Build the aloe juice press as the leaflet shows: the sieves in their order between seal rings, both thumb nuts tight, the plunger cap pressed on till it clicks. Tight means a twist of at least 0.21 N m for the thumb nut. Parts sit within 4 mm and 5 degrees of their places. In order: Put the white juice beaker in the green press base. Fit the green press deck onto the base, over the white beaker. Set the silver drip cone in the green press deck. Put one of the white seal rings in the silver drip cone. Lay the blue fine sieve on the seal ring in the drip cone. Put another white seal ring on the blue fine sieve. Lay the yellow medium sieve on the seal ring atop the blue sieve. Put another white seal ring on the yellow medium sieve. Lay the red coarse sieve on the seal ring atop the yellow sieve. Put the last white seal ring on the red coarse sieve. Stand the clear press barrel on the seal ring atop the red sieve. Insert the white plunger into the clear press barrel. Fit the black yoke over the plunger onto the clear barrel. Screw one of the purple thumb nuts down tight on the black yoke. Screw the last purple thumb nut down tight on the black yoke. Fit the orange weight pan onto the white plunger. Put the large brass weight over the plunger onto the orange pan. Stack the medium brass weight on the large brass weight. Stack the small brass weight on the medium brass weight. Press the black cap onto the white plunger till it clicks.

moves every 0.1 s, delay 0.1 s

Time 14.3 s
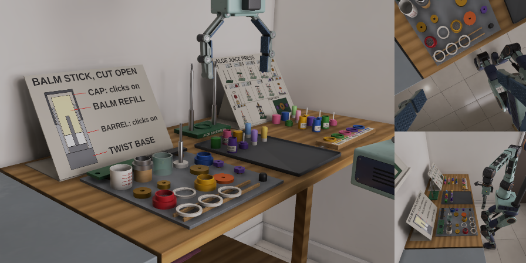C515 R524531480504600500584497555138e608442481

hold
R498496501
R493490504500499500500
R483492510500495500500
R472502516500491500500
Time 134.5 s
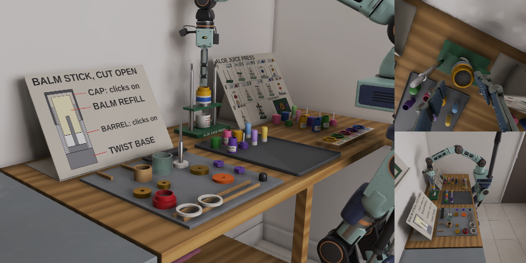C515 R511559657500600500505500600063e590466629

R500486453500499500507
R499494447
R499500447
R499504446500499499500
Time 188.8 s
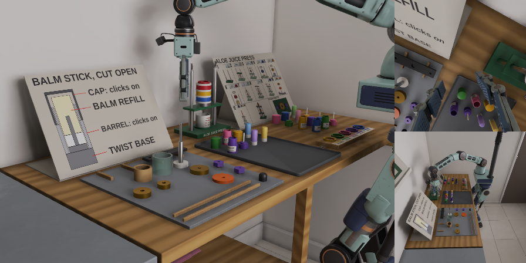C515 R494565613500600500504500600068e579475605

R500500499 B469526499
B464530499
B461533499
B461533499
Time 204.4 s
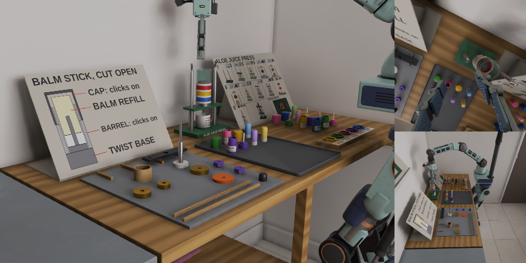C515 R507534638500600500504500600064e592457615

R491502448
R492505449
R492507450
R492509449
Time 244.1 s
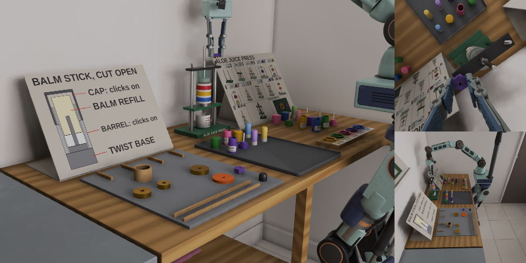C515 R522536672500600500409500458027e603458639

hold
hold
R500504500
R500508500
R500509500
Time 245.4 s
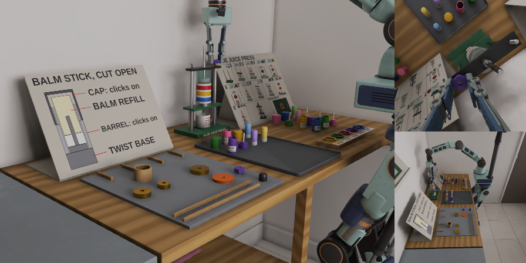C515 R522542672500600500409500458027e602459640

R500501500500545500500
R500501500500552500500
R500501500500553500500
R500501500500553500500
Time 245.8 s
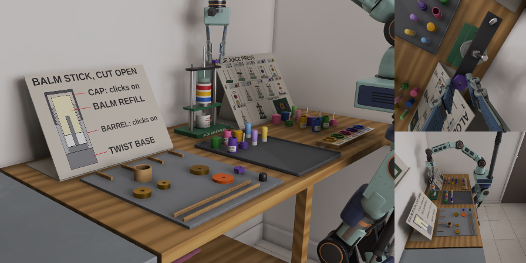C515 R522542672500600500401500510027e601458637

R500501500499553500500
R500501500499553500500
R500501500500552500500
R500501500500553499500
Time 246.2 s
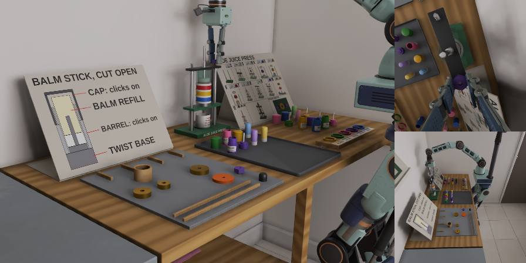C515 R522542672500600500439500579027e600457634

R499501500499553500500
R500501500499552500500
R499501500499553500500
R499501499500552500500
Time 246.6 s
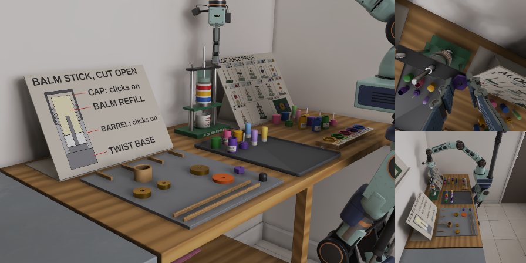C515 R522542672500600500515500599027e598457630

R499501499500552500500
R499501500499552500500
R499501500499553500500
R499501499499552500500
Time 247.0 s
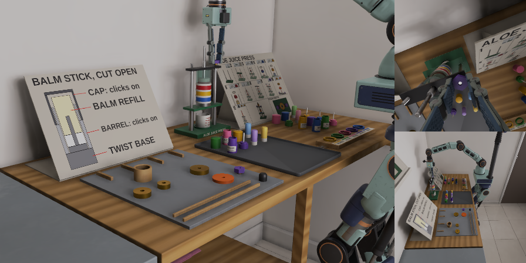C515 R522542672500600500582500558027e596457627

R499501499500553500500
R499501499500552500500
R499501499499553500500
R499501499499552500500
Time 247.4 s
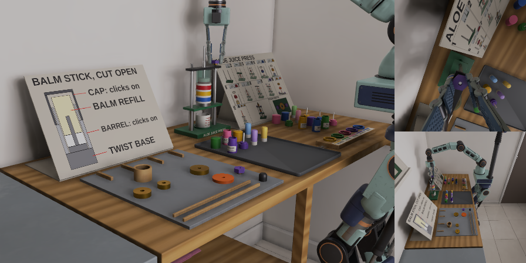C515 R522542672500600500598500481027e593457623

R499501499499553500500
R499501499500552500500
R499501499500552500500
R499501499499552500500
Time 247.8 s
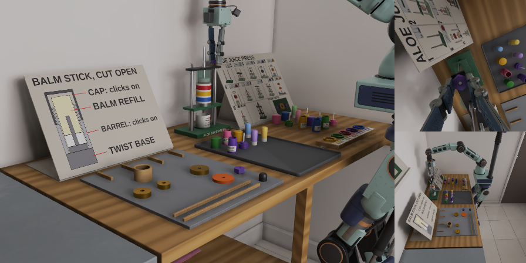C515 R522542672500600500554500416027e591458620

R499501499499549500500
R499500499500531500500
hold
R499500499499501500500
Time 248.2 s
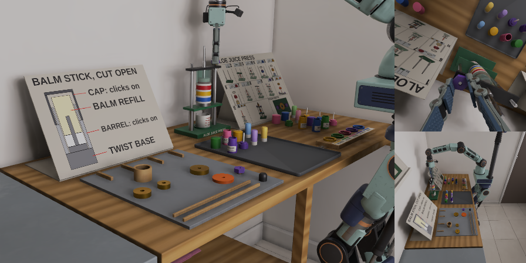C515 R522542672500600500491500400027e589459617

hold
hold
R499500499500499500515
R499500499500499500512
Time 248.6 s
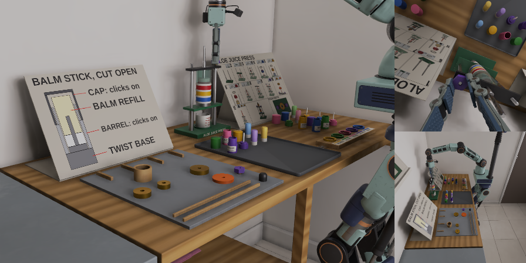C515 R522542672500600500490500401027e589459617

hold
hold
R500501501500496500500
R500501500500478500500
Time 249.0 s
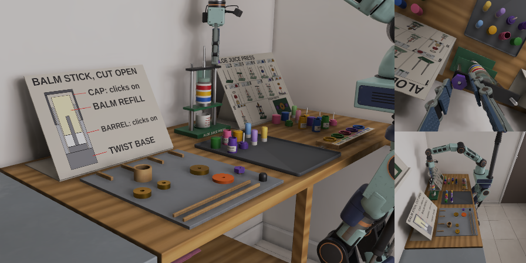C515 R522542672500600500491500400040e589459617

R500500500500458500500
R500499500500449500500
R500499501500447500500
R500500500500448500500
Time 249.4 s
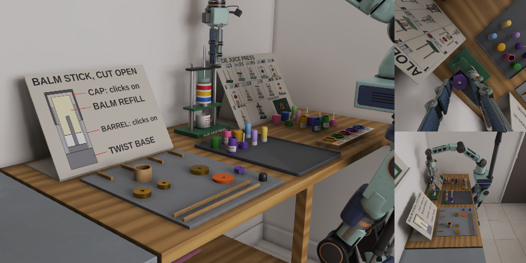C515 R522542672500600500543500410040e591459620

R500500500500448501500
R500500500500448501500
R501500501500447500500
R501500500501447500500
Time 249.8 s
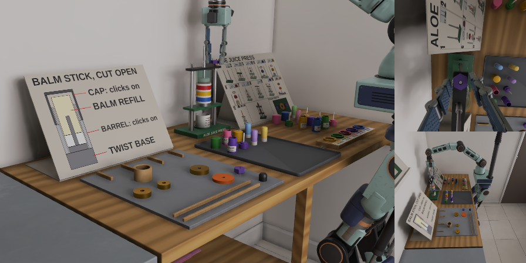C515 R521542672500600500595500468040e593458623

R500500500501448500500
R500499500500448500500
R499500500500448500500
R500500500500448500500
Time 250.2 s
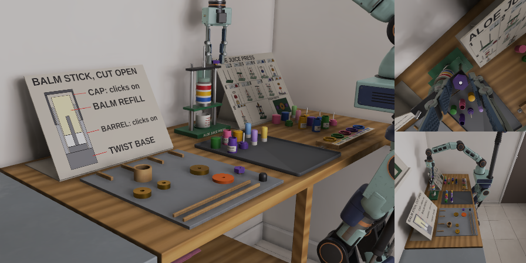C515 R522542672500600500588500547040e595457626

R500500500500448500500
R501500501500448500500
R501500500500448500500
R500500500500447500500
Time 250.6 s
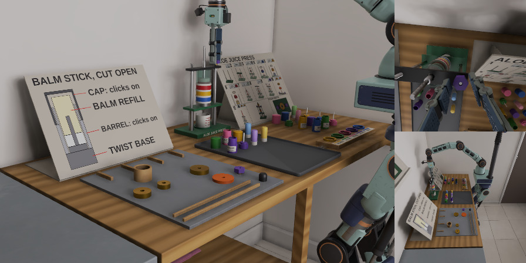C515 R522542672500600500528500596040e597457630

R500500500501447500500
R500500500501448500500
R500500500500448500500
R500501500500448500500
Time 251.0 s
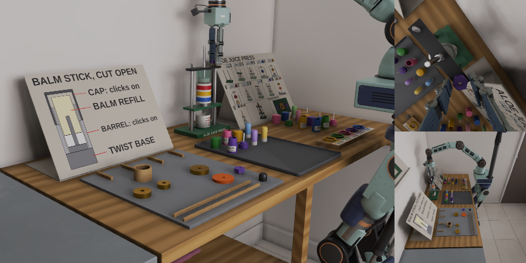C515 R522542672500600500450500587040e599457633

R500501500500448500500
R500500500500447500500
R500500500500448500500
R500500501500447501500
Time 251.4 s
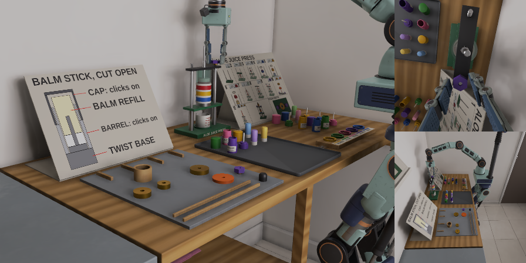C515 R522542672500600500403500524040e601459637

R500500500500451501500
R501500500500471500500
R500500500500490500500
hold
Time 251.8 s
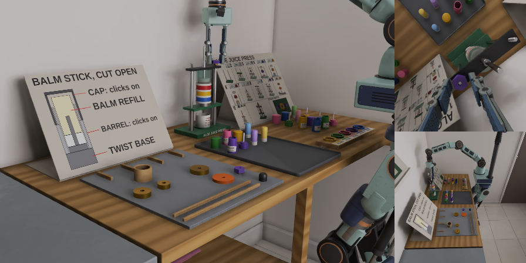C515 R522542672500600500409500460040e603460640

R500500500500500500483
hold
hold
hold
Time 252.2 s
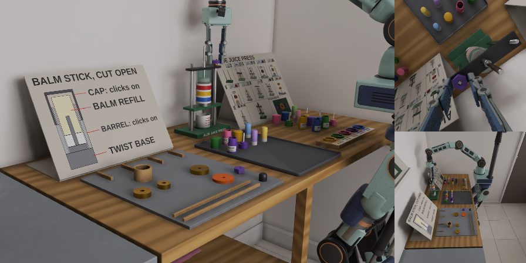C515 R522542672500600500409500458031e603460640

hold
hold
R500500500500504500500
R500500500500523500500
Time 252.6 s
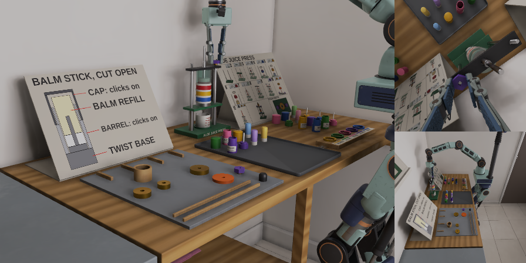C515 R522542672500600500409500459027e603460640

R500500500500542500500
R500500500500551500500
R500500500500552500500
R500500500500552500500
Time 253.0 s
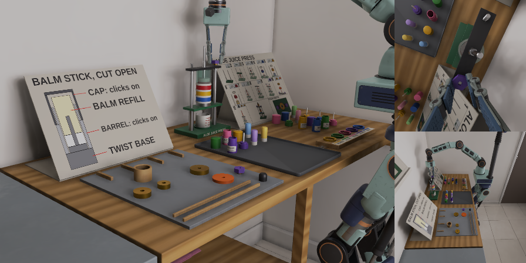C515 R522542672500600500402500521027e602458638

R500500500499552500500
R500500500499552500500
R499500500500553500500
R499500500500553500500
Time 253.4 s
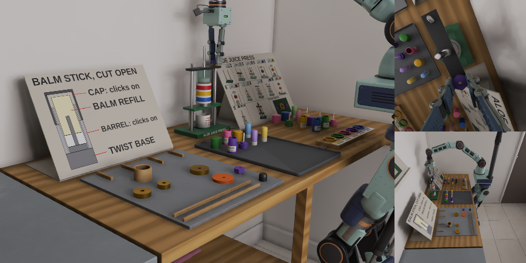C515 R522542672500600500446500584027e600457634

R499500500499554500500
R499500500499553500500
R499500500499552500500
R499500500500553500500
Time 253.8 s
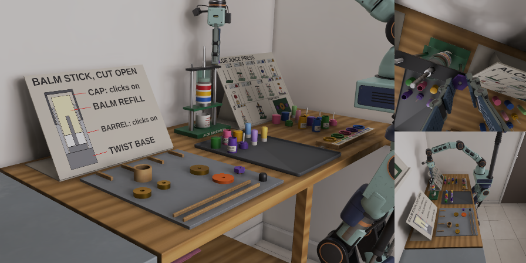C515 R522542672500600500524500597027e598457630

R499500500500552500500
R500500500499552500500
R500500500499553500500
R500500500500552500500
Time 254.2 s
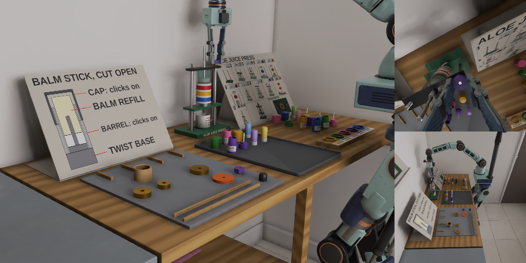C515 R522542672500600500587500550027e596457627

R500500500500552500500
R500501500499553500500
R500501500499552500500
R500501500500552500500
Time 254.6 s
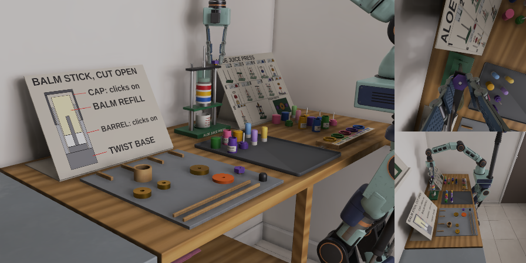C515 R522542672500600500596500471027e594457624

R500501500500552499500e492504489
R500501500499554499500
R500501500500554500500
R500501500500552500500
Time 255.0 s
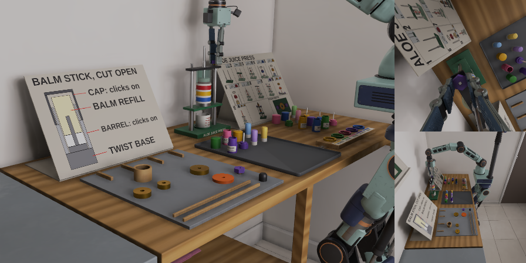C515 R522542672500600500545500411027e591459620

R500501500500548499500
R500501500500530499500
R500501500500511500500
hold
